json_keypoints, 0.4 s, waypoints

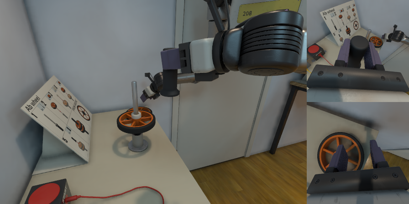R 354 -445 102, 11 -68 -72, -99 -16 0, 50. L 620 42 417, 16 -97 -19, -99 -16 0, 33. Base. Camera 879 304 475, -56 -72 -40, -79 61 -1
{"right": {"points": [341.1, -363.3, 189.1, 388.8, -439.6, 102.3, 320.1, -450.6, 102.2]}, "left": {"points": [601.3, 157.9, 439.8, 594.0, 37.4, 416.9, 646.1, 45.8, 416.9]}, "base": [0.0, 0.0, 0.000]}

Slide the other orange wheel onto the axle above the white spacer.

{"right": {"points": [341.4, -361.8, 119.3, 380.1, -440.2, 33.2, 329.2, -448.3, 33.1]}, "left": {"points": [601.3, 157.9, 439.8, 610.2, 40.0, 417.0, 630.0, 43.2, 417.0]}, "base": [0.2, -0.1, 0.000]}
